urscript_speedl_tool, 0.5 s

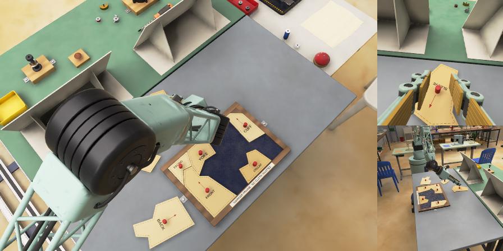R -122 1040 566, -48 66 59, 77 0 63, 42. Base. Camera 1121, -3 91 42, 100 3 0

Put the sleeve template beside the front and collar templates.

speedl(in_tool([-0.021, 0.001, 0.039, 0.00, 0.00, 0.01]), a=5)
rq_move(195)
set_base([0.000, 0.000, 0.000])
